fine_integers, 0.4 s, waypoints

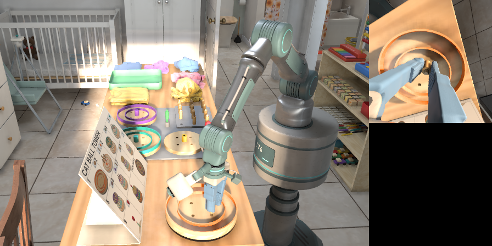R 572 316 65, 1 0 -100, 86 51 1, 16. Base. Camera 977 1077 823, -33 -82 -47, -93 37 1
57238,31622,6490,15501,27225,51,1618,0,0,0

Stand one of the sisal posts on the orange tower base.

57335,31600,5448,15452,27341,77,1140,46,29,1
